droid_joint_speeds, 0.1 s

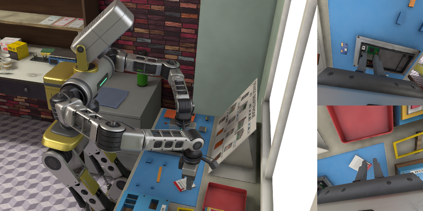R joints 98 36 -111 72 -79 76 35, 545 -242 55, 0 0 -100, -2 -100 0, 18. L joints 82 13 -92 82 83 -86 -20, 461 11 28, 0 0 -100, -100 -1 0, 19. Torso joints 350. Base. Camera 658 -1200 994, -21 82 -53, 97 26 2

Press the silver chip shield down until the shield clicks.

[0.00, 0.00, 0.00, 0.00, 0.00, 0.00, 0.00, 0.84, 0.03, 0.01, 0.02, 0.02, 0.02, -0.03, -0.08, 0.83, 0.000, 0.000, 0.000, 0.00]
